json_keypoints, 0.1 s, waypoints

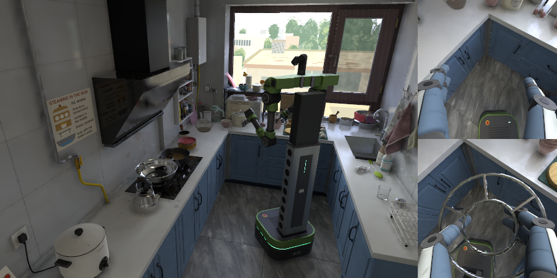R 517 -152 501, 56 12 -82, 21 -98 0, 56, tips 0 -38 145, 12 37 147, -12 34 146. L 501 195 512, 67 -5 -74, -7 -100 1, 126, tips 0 75 145, 12 -74 147, -12 -74 147. Base. Camera -1892 1382 1437, 88 -28 -38, -30 -95 0
{"right": {"points": [449.8, -166.1, 599.7, 509.2, -114.9, 501.2, 525.0, -189.3, 501.4], "thumb": [0.0, -37.7, 145.2], "index": [11.5, 37.2, 146.7], "middle": [-11.5, 33.8, 146.3]}, "left": {"points": [421.2, 200.9, 601.5, 496.0, 121.7, 512.8, 506.5, 267.4, 511.8], "thumb": [0.0, 75.2, 145.3], "index": [11.5, -74.3, 147.0], "middle": [-11.5, -74.4, 147.1]}, "base": [0.0, 0.0, 0.000]}

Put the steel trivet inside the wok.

{"right": {"points": [447.7, -166.5, 600.7, 508.7, -122.5, 502.4, 521.3, -181.7, 502.3], "thumb": [0.0, -33.4, 145.4], "index": [11.5, 31.7, 146.3], "middle": [-11.5, 31.5, 146.2]}, "left": {"points": [419.5, 200.4, 602.5, 494.0, 121.7, 513.1, 504.8, 267.4, 513.2], "index": [11.5, -74.2, 147.1], "middle": [-11.5, -74.5, 147.0]}, "base": [-18.2, 18.3, 0.031]}
